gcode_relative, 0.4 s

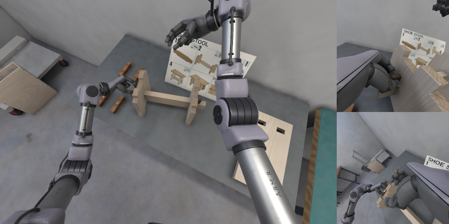R 641 39 393, -61 65 -45, 79 48 -39, 46, tips 15 17 125, 23 77 126, 5 78 126, -11 40 66, -27 38 59. L 567 220 149, -4 -79 -62, -100 9 -5, 11, tips 15 -32 124, 21 -58 125, 5 -58 126, -12 -43 55, -28 -40 51. Base. Camera 216 6 781, 36 4 -93, 11 -99 0

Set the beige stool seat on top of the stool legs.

T1 G91 G1 X0.0 Y0.0 Z0.0 A0.0 B0.0 C0.0 S45.8
T2 G91 G1 X0.8 Y14.6 Z20.5 A0.0 B0.0 C0.0 S35.5
T2 M100 (thumb) 0.0 12.6 0.8
T2 M100 (index) 1.4 -14.3 0.0
T2 M100 (middle) 0.0 -14.9 0.0
T2 M100 (ring) -0.1 2.3 8.6
T2 M100 (little) -0.2 1.1 4.0
